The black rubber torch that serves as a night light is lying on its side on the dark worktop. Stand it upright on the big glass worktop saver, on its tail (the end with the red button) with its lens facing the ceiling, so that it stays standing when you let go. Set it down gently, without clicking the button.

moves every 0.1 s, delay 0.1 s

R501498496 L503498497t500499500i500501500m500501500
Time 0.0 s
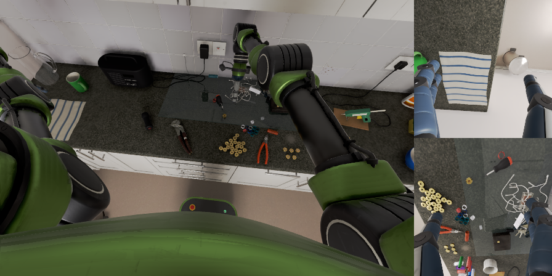C566 R533669394500600500511500599126t500425646i512574647m488574647e545579332 L318651357500600500489500401126t500575645i512426647m488426647e382591314

L504500502502498501500t500491500i500509500m500509500
L505502508504495503500t500488500i500512500m500512500
L509506518508490505500t500489500i500511500m500511500
L513510525510486507500t500489500i500511500m500511500
R502499496 L518514530512482508500t500489500i500511500m500511500
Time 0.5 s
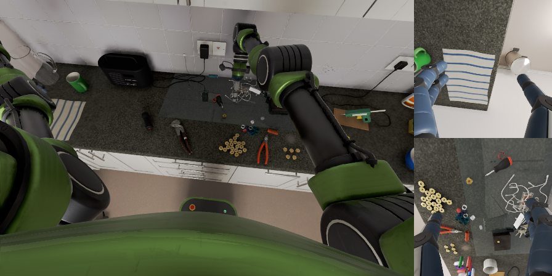C566 R533669394500600499511501599126t500425646i512574647m488574647e545579332 L319653361497600505496505400107t500563646i512438647m488438647e383591315

L521516532513480508500t500489500i500511500m500511500
L525518532513479507500t500489500i500511500m500511500
L528520531512478506500t500489500i500511500m500511500
L531522529511478505500t500499500i500501500m500501500
L535523527511477504500t500490500i500508500m500508500
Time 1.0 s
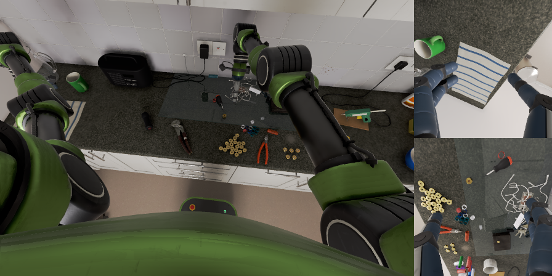C566 R533669394500600499511501599126t500425646i512574647m488574647e545580332 L327660375483597518521521405075t500547646i512454647m488454647e389599316

L538524524511477503500t500497500i500504500m500504500
L540525521510477502500
L542526519509476501500t500492498i500507499m500507499
L543526517508476500500t500499500i500501500m500501500
L545527515507476499500
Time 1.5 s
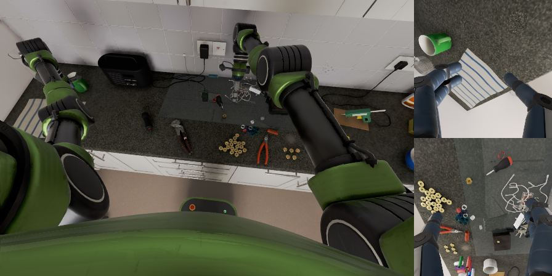C566 R533669394500600499511501599126t500425646i512574647m488574647e545580332 L341670385473593523549534420062t500540645i512461647m488461647e398610316

L545528513506476498500
L546529511505475497500t500502500
L547529509505475496500
L547529507504475496500
L547528505503475495500
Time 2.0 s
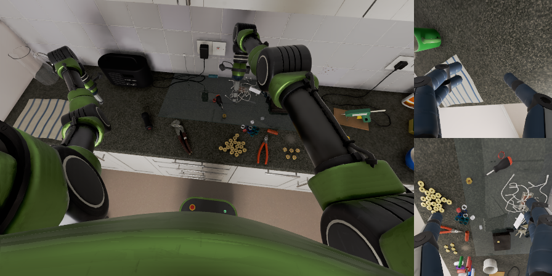C566 R533669394500600499511501599126t500425646i512574647m488574647e545580332 L360683391468593520575538446065t500542646i512460647m488460647e409620315

L547528502502475494500
L547528500501476493500
L547527498500476493500
L547526497499476492500
L545524495498476491500
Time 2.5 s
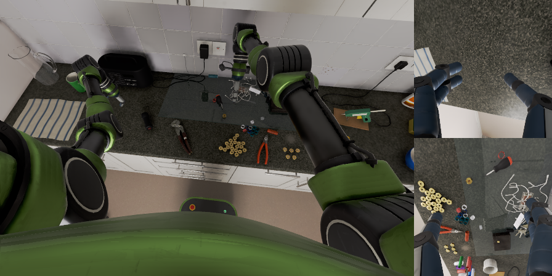C566 R533669394500600499511501599126t500425646i512574647m488574647e545580332 L376694392470595511590532472065t500542646i512460647m488460647e415625313

L544522493498477491500
L542520491497477491500
L541518490496477490500
L540516488495478489500
L537514487494478489500
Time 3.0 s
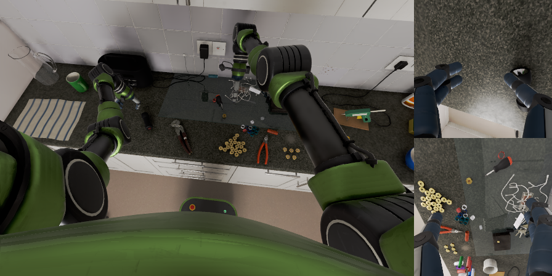C566 R533669394500600499511501599126t500425646i512574647m488574647e545580332 L393703389480598499598520501065t500542646i512460647m488460647e421629311

L535511485493479489500
L533508484492479488500
L529504484492480488500
L525502483492482489500
L519500485493485491500
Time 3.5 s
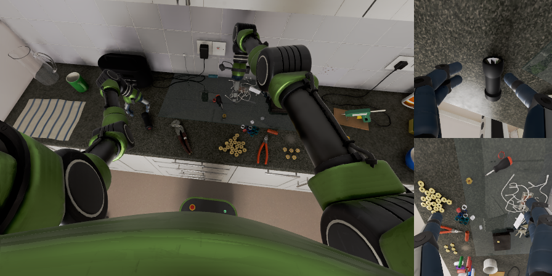C566 R533669394500600499511501599126t500425646i512574647m488574647e545580332 L406707383498599485596506528065t500542646i512460647m488460647e423632308

L515498487495488492500
L510498491496492495500
hold
hold
hold
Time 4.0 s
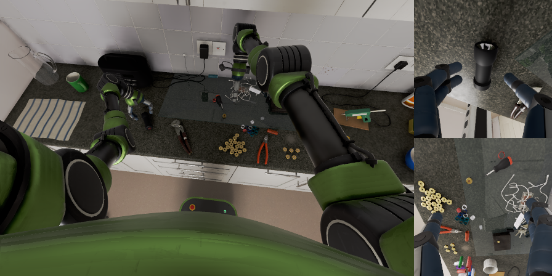C566 R533669394500600499511501599126t500425646i512574647m488574647e545580332 L411707380509597479591500540065t500542646i512460647m488460647e424634306

hold
L501499498
Lt500499500i500501500m500501500
L502505497t500495500i500505500m500505500
L502515497501500499500
L503524497t500495500i500505500m500505500
L503528496t500499500i500501500m500501500
